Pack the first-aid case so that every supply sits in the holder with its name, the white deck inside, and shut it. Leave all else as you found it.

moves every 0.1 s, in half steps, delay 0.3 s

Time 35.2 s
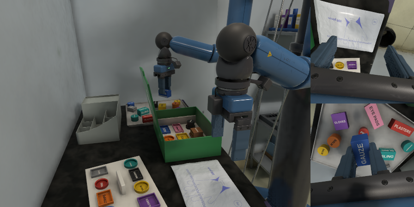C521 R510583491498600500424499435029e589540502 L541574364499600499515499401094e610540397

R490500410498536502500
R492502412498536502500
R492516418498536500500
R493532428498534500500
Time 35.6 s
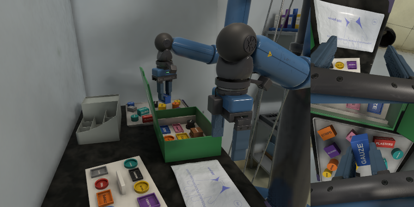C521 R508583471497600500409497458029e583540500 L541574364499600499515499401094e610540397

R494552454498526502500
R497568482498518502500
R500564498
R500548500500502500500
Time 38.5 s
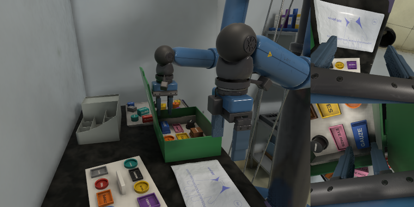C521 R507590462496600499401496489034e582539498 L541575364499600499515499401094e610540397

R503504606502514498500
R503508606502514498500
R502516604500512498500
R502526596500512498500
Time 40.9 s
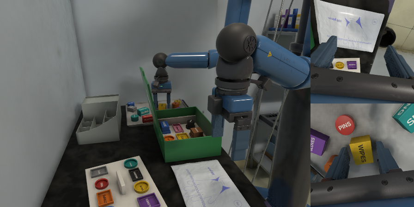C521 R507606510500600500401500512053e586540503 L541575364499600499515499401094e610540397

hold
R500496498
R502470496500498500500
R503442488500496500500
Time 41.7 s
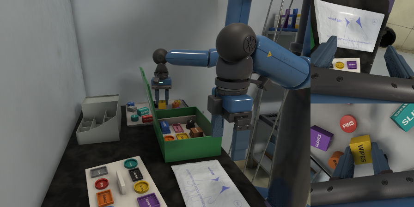C521 R507598508500600500400500509035e588540502 L540575364499600499515499401094e610540397

R522476401500490498500
R522488397500490500500
R523496395498492500500
R523500395498492500500
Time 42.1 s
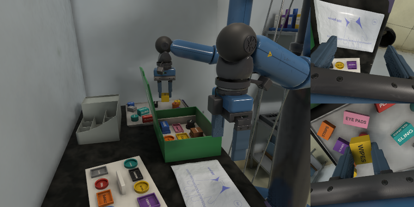C521 R512586490500600501400500503035e590540502 L541574364499600499515499401094e610540397

R521504395498492500500
R521508395498492500500
R522518397498492498500
R520530401500492498500
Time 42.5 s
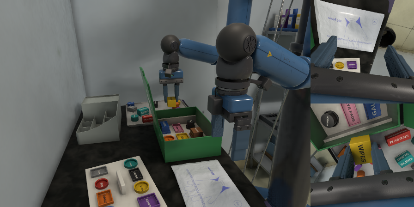C521 R518585464499600501400499495035e588540501 L541574364499600499515499401094e610540397

R516544415500492500500
R513554433498492500500
R508554460498494500500
R503544482498496500500
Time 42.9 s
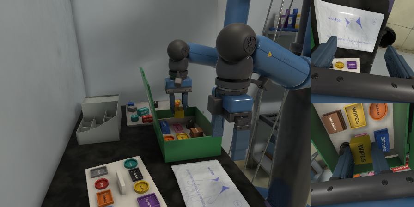C521 R522590445500600501401500490035e583539495 L541574364499600499515499401094e610540397

R502526496
hold
hold
hold
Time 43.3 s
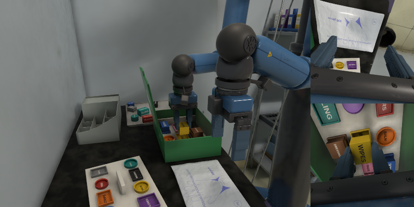C521 R524601438500600501401500486035e581539493 L541575364499600499515499401094e610540397

R500510500
R500520500498498500500
R498520500
R500518500
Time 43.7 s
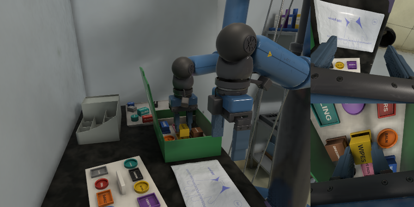C521 R524601438500600500401500486035e581539494 L541575364499600499515499401094e610540397

R500512498
R500506500
R500502500
hold
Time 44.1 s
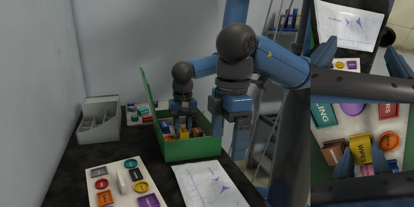C521 R524606438500600499401500485035e581539493 L541574364499600499515499401094e610540397

hold
R500502500500500500505
hold
hold
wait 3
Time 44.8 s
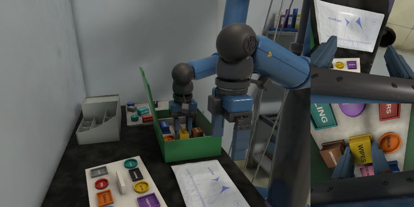C521 R524606438500600500401500485035e581539493 L541574364499600499515499401094e610540397

R500484502
R500458504500498500500
R495440520500494500500
R486438547500488500500
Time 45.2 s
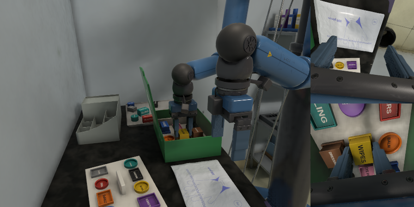C521 R524606438500600500401500485040e581539494 L540575364499600499515499401094e610540397

R481448571502486500527
R476464587502486500500
R472480593500484500500
R470490595500484500500
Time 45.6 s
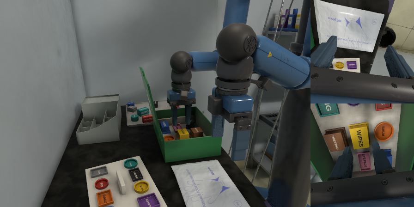C521 R521592447500600499403499478040e584540497 L541575364499600499515499401094e610540397

R470494595502486500500
R466498594502486500500
R460500592502486500500
R452502590502484500500
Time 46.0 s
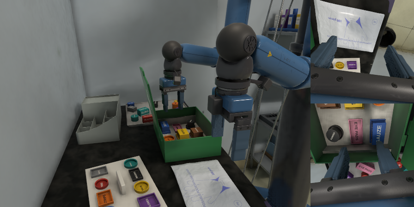C521 R515589466500600499405500468067e587540501 L541574364499600499515499401094e610540397

R440504583502484500500
R429506571502486500500
R422512559502486502500
R420520551502486502500
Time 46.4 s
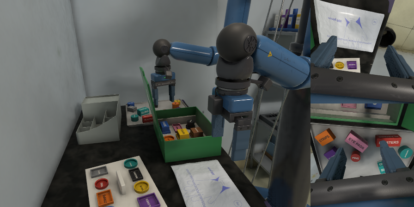C521 R503589487500600499410500456067e581540501 L541574364498600499515499401094e610540397

R432530541502488500500
R453536526502490500500
R477532515502492502500
R492514504
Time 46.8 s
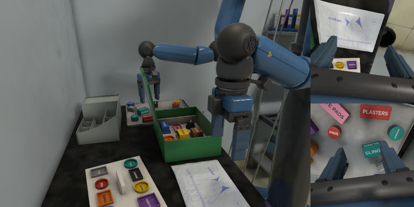C521 R488593498500600500415500448067e566537502 L540575364499600499515499401094e610540397

hold
hold
R500500500
R500510500
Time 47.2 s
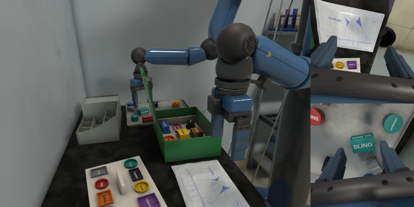C521 R483598500500600500417500444067e563536502 L541574364499600499515499401094e610540397

R498524500498500500500
R500532500
R500528500
R500522500
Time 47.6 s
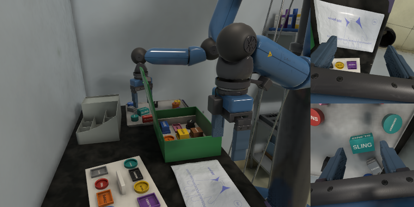C521 R483600500500600500417500444067e563536502 L541575364499600499515499401094e610540397

R500516500
R500508500
R500502500
hold
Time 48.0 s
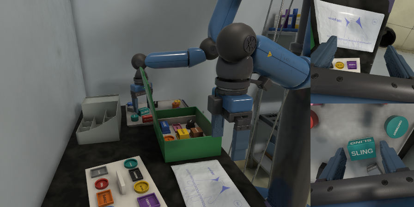C521 R483606500500600500417500444067e562536502 L541574364499600499515499401094e610540397

R502500500500500500480
hold
hold
hold
hold
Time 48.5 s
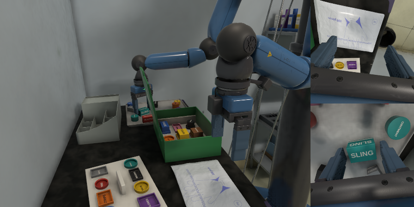C521 R483607500500600500417500444067e563536502 L541575364499600499515499401094e610540397

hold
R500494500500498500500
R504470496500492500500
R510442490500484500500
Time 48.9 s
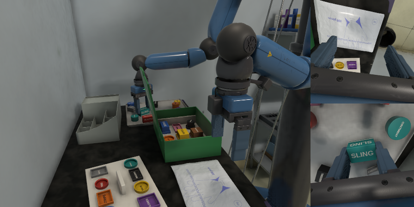C521 R483607500500600500417500444049e563536502 L541575364499600499515499401094e610540397

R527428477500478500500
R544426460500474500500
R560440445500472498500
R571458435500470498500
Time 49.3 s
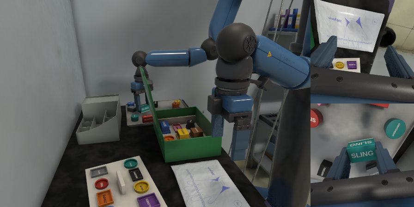C521 R486596498500600500424499435049e566537501 L540575364499600499515499401094e610540397

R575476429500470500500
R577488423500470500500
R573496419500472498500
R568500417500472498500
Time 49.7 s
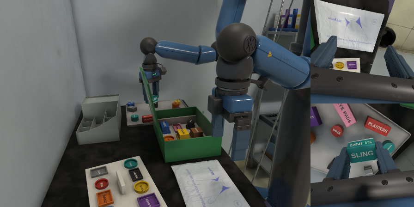C521 R501585484499600500440500420049e579539500 L541575364499600499515499401094e610540397

R562502411498470498500
R558502407498470498500
R554500406498472500500
R552500404500472500500
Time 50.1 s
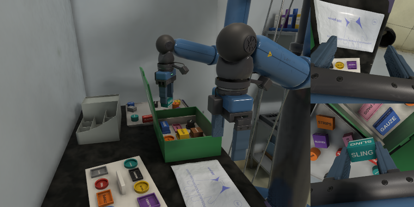C521 R515585468500600500457500410049e587540501 L541574364499600499515499401094e610540397

R548504402500470498500
R546508402498470498500
R544518402498472500500
R542528406498472500500
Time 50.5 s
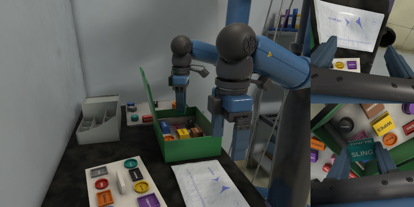C521 R527585448500600501479501402049e586540498 L541574364499600499515499401094e610540397

R537542420498472498500
R529554437498474498500
R518556461500480500500
R507546484500486500500
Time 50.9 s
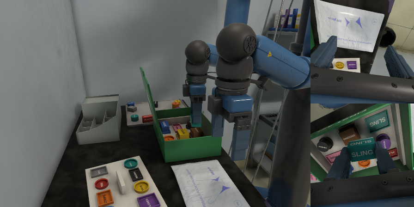C521 R537590427500600500501500400049e583539491 L541575364499600499515499401094e610540397

R502526494
hold
R500500500498500500500
R500500500
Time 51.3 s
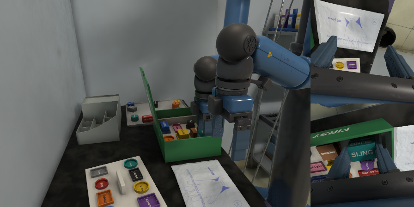C521 R540601420500600500514500401049e582538488 L541575364499600499515499401094e610540397

R500502500
R500510500
R500520500500498500500
R500522500
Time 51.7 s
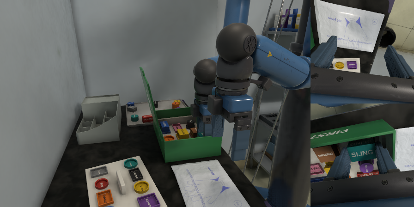C521 R540601420500600500514500401049e582539489 L541575364499600499515499401094e610540397

R498518500
R498512500
R500508500
hold
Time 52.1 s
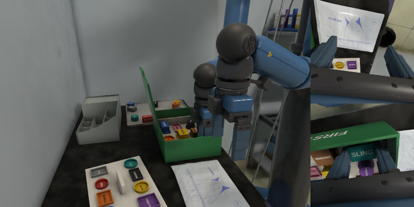C521 R540605420500600500515500401049e582538488 L541574364499600499515499401094e610540397

hold
R500498500
R500492500
R500492500
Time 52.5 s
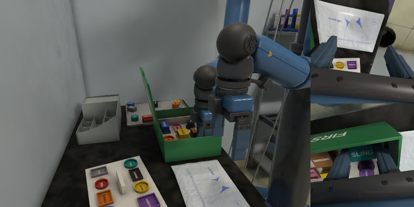C521 R540606420500600500515500401049e582538488 L541574364498600499515499401094e610540397

hold
hold
hold
R494496500
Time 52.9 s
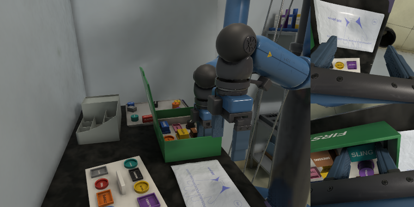C521 R540605420500600500515500401049e582539488 L540575364499600499515499401094e610540397

R490496500502502502500
R490500498
R494506500
R494512500
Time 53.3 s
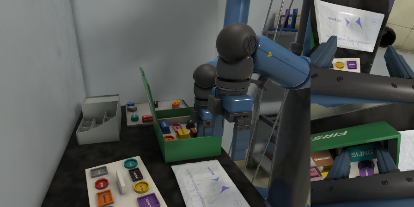C521 R540604420500600500514500401049e581538488 L541574364498600499515499401094e610540397

R494516500
R496514500
R496514500
hold
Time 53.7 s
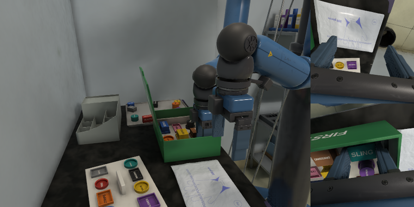C521 R539606420500600501514501401049e581538487 L541574364498600499515499401094e610540397

R498510500
hold
hold
R498508500500500500505
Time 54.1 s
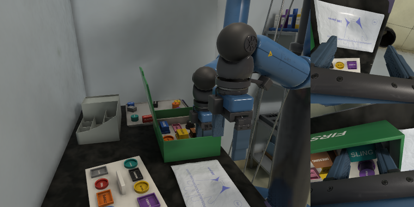C521 R539606420499600500514500401049e581538487 L541574364498600499515499401094e610540398

R498502500
R498478500
R498448504
R491432524500498500500
R480432549500496500487
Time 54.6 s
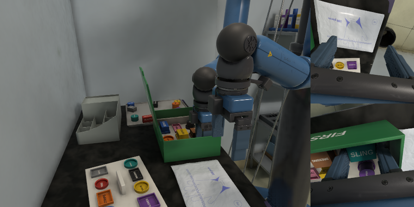C521 R539603420499600500514500401054e581538487 L540575364499600499515499401094e610540397

R471448569500494500500
R464468586
R458484592500496500500
R456492592500494500500
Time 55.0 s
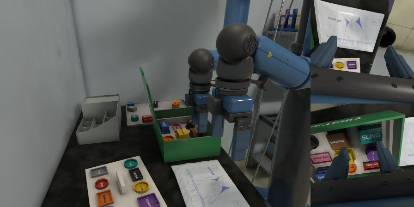C521 R534591430499600500517500401054e583539493 L541574364498600499515499401094e610540397

R454498592502494500500
R452500590502496500500
R446500586502496500500
R440502585502496500500
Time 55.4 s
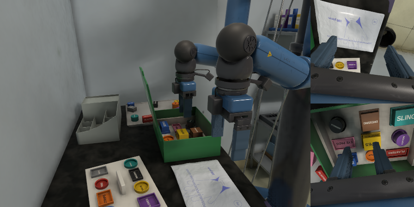C521 R523588452500600499521499402041e587540499 L541574364499600499515499401094e610540397

R433506579502496500500
R429510573502494502500
R429518569
R437528563500496500500
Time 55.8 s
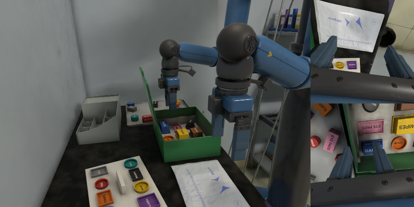C521 R509589470501600499524499403041e584540499 L541574364498600499515499401094e610540397

R460542540
R483548515
R496530504
R500508502
